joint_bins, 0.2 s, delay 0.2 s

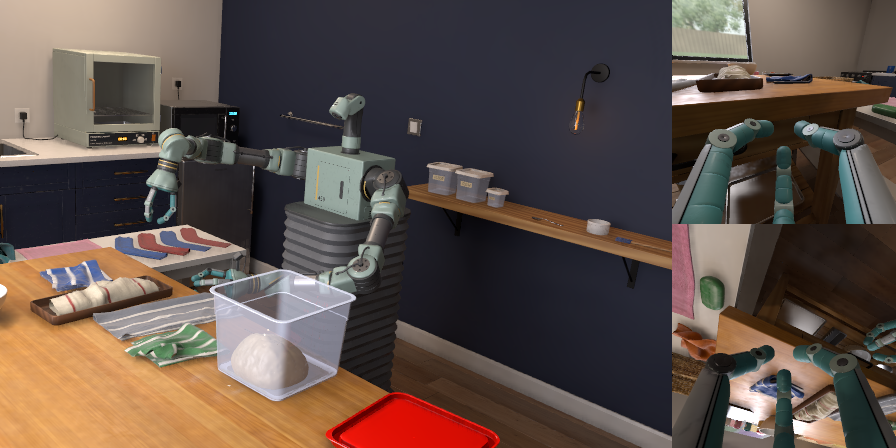R joints 98 24 -84 62 -131 105 98, 690 -185 1018, 30 3 -95, 4 100 4, 26, tips 0 -21 147, 18 10 147, -18 11 147. L joints 51 28 -80 88 -38 -46 -118, 682 49 869, 92 -38 4, -35 -79 51, 28, tips 0 22 147, 19 -11 146, -19 -11 147. Torso joints 313. Base. Camera 1769 1615 1579, -70 -67 -25, -70 71 9

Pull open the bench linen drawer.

128 128 128 128 128 128 128 46 128 128 128 128 128 128 128 128 128 124 128 129 127 139 109 129 51 128 128 128 128 128 128 128 128 128 128 128 128 128
